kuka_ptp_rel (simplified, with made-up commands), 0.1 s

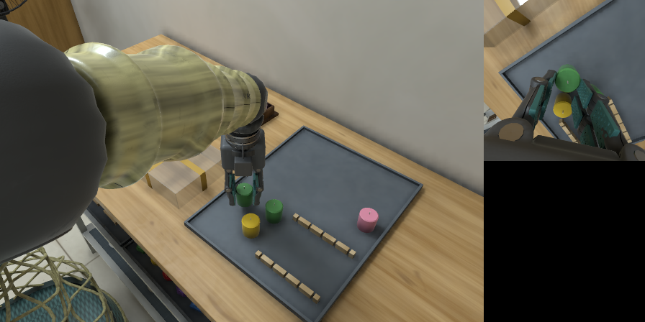R joints 150 47 18 122 -65 -57 -12, 603 -342 82, -1 0 -100, 82 -58 -1, 36. Torso joints 540. Base. Camera 307 -778 675, 40 60 -69, 81 -58 -3

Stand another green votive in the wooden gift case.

PTP_REL {A1 0.99, A2 -0.55, A3 1.15, A4 -0.57, A5 1.79, A6 -1.56, A7 -0.38}
GRIP(26.5)
